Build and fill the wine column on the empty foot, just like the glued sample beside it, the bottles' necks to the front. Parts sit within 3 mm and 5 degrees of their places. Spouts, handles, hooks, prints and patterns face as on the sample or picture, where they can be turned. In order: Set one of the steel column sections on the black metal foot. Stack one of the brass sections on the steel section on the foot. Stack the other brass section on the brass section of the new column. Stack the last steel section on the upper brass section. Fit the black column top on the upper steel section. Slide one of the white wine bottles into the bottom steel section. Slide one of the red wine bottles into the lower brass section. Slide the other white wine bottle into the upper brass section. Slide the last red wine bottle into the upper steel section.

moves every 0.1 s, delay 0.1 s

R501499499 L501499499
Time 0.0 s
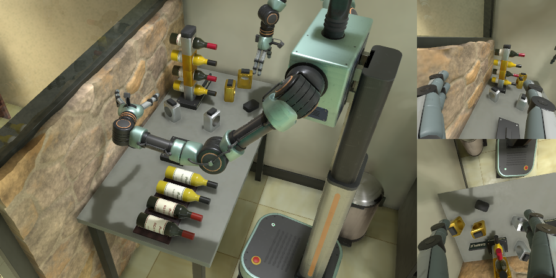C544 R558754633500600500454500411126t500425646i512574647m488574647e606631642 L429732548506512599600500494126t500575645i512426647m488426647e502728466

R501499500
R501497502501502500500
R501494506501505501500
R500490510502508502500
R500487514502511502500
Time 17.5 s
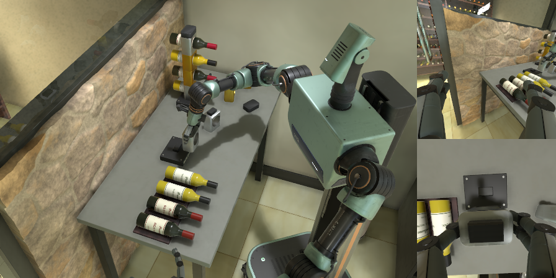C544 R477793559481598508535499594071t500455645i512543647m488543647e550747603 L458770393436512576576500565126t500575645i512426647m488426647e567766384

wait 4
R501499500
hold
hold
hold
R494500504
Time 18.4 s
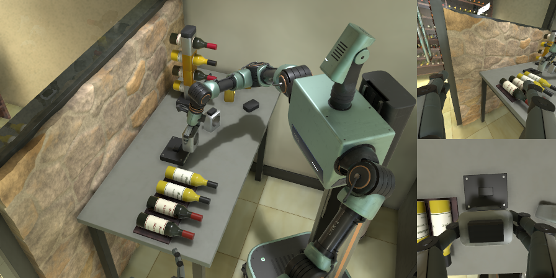C544 R477793559481598508535499594071t500455645i512543647m488543647e550748603 L458770393436512576576500565126t500575645i512426647m488426647e567766384

R485501507
R474502511499501500500
R469503512
R473505511
R480507508
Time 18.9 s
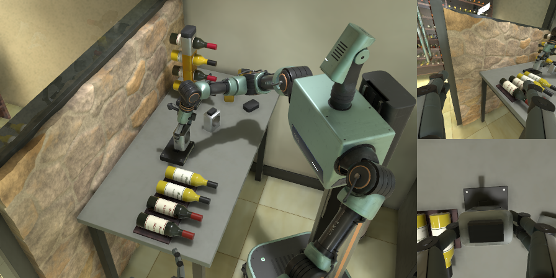C544 R465795564482598507536500593071t500455645i512543647m488543647e545757595 L457770393436512576576500565126t500575645i512426647m488426647e567766384

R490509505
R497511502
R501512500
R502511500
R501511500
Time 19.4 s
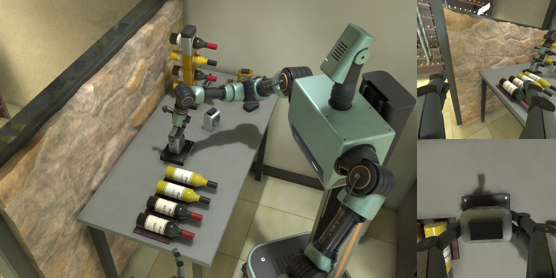C544 R462801565481598507536500593071t500455645i512543647m488543647e545761591 L458770393436512576576500565126t500575645i512426647m488426647e567766384

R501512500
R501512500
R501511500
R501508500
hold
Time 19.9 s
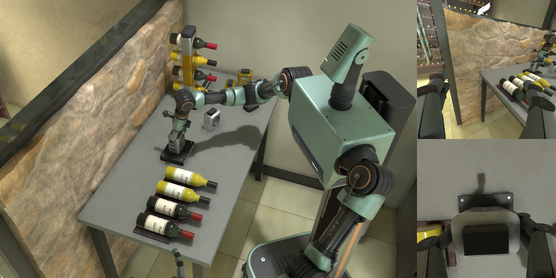C544 R461807565481598507536500593071t500455645i512543647m488543647e546763589 L458770393436512576576500565126t500575645i512426647m488426647e567766384

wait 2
Rt500519498i500484499m500484499
Rt500499500i500500501m500500501
Rt500499500i500501500m500501500
Rt500498500i500503500m500503500
Rt500497500i500503500m500503500
Rt500493500i500508500m500508500
Rt500491500i500509500m500509500
hold
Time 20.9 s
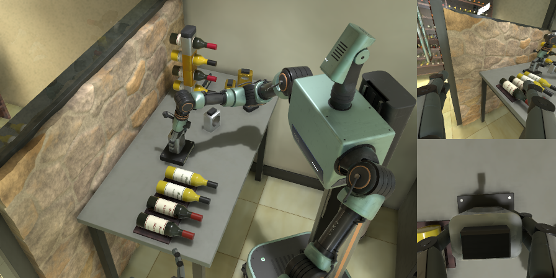C544 R461807565481598507536500593085t500448645i512550647m488550647e546764589 L458770393436512576576500565126t500575645i512426647m488426647e567766384

Rt500497500
hold
hold
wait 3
R502493500
R502483500
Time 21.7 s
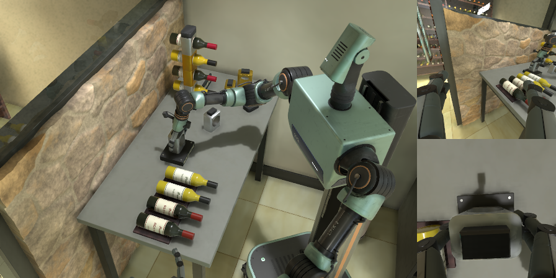C544 R462807565481598507536500593094t500444645i512555647m488555647e546763589 L458770393436512576576500565126t500575645i512426647m488426647e567766384

R500470501500499501500
R499459503500497501500
R496456508500496501500
R493463515500494502500
R489474521500493502500
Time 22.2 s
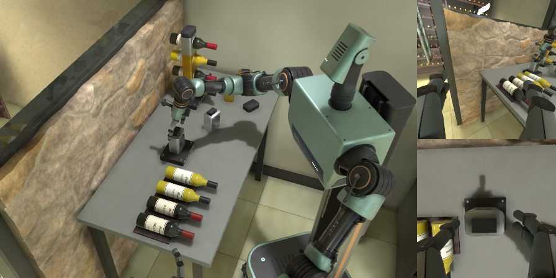C544 R460789568479597506531501595095t500444645i512555647m488555647e542752597 L458770393436512576576500565126t500575645i512426647m488426647e567766384

R487486525500493503500
R489497521500493503500
R494506514500494502500
R498508507500496501500
R500505502
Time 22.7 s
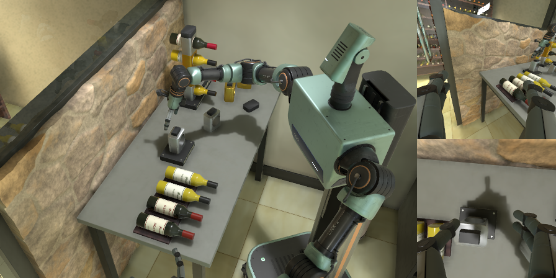C544 R454788577475597504520502598095t500444645i512555647m488555647e543744602 L458770393436512576576500565126t500575645i512426647m488426647e567766384

hold
hold
hold
B501502495
B504507482
B508514463
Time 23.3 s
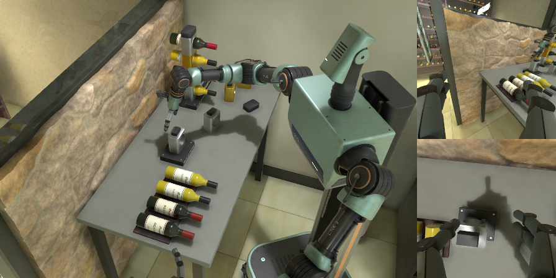C544 R455788578475597504521502598095t500444645i512555647m488555647e545744602 L457770394436512576577500564126t500575645i512426647m488426647e564766384

B511520447
B513523438
B513523439
B511520448
B508514461
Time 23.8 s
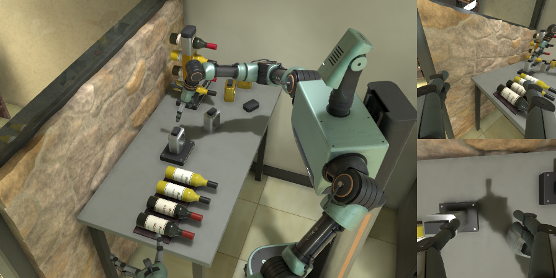C544 R472788594476597509539502592095t500444645i512555647m488555647e566744600 L438770412452512587588500548126t500575645i512426647m488426647e542766382

B503506481
B493499485
B479493475
B465490455
B456489445
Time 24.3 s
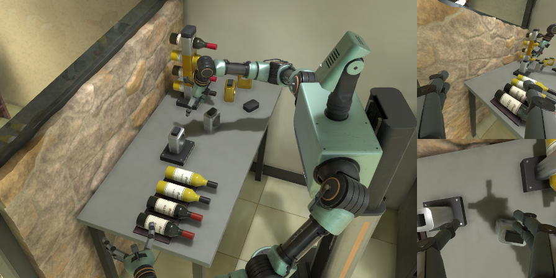C544 R487788605478597511548501588095t500444645i512555647m488555647e586744605 L436771427461512591592499539126t500575645i512426647m488426647e540766389

B455489444
B463491453
B478495471
hold
hold
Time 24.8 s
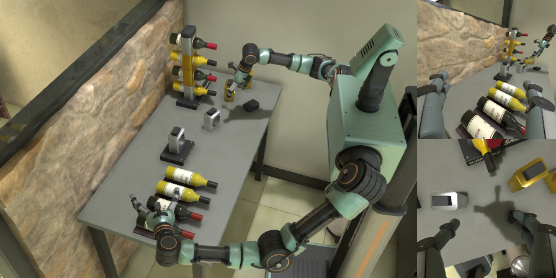C544 R530788626478597514561502579095t500444645i512555647m488555647e620745609 L452769459475512596597500525126t500575645i512426647m488426647e544765403

hold
hold
hold
hold
hold
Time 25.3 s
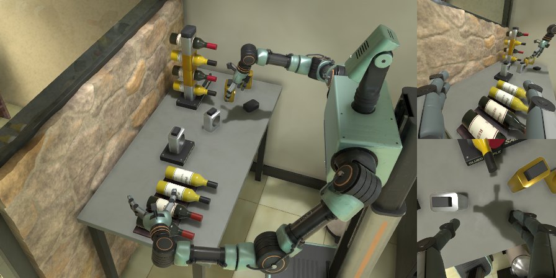C544 R528788625479597514561502579095t500444645i512555647m488555647e619744609 L450770458475512596597500525126t500575645i512426647m488426647e544766402

hold
hold
hold
R502498510501497501500
R502498522501493503500
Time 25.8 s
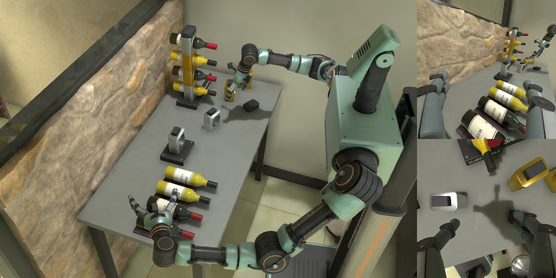C544 R528788625479597514560502580095t500444645i512555647m488555647e619744609 L450770458475512596597500525126t500575645i512426647m488426647e544766402

R501499537502488504500
R501500547503485505500
R501500554503483506500
R501500557504482507500
R501502555504482507500
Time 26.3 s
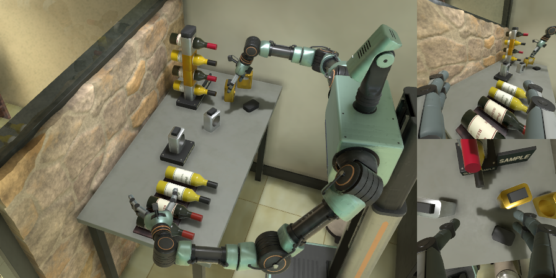C544 R528788648468594511540502592095t500444645i512555647m488555647e620736612 L450770458475512596597500525126t500575645i512426647m488426647e544766402

R501504551504482506500
R500505534503487504500
R500504516502492502500
R501501505502496501500
hold
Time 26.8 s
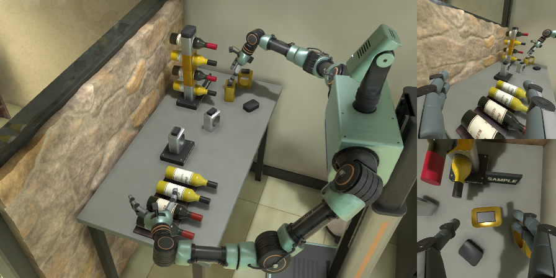C544 R527791667459591506517501598095t500444645i512555647m488555647e612740611 L450770458475513596597500525126t500575645i512426647m488426647e544766402

hold
hold
hold
hold
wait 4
R501498498
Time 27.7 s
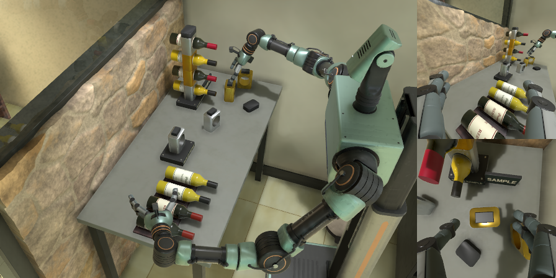C544 R527791667458591507517500599095t500444645i512555647m488555647e612740611 L450770458475512596597500525126t500575645i512426647m488426647e544766402

hold
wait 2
R499505498
R496513498
R495522497
R496528497t500507500i500497499m500497499
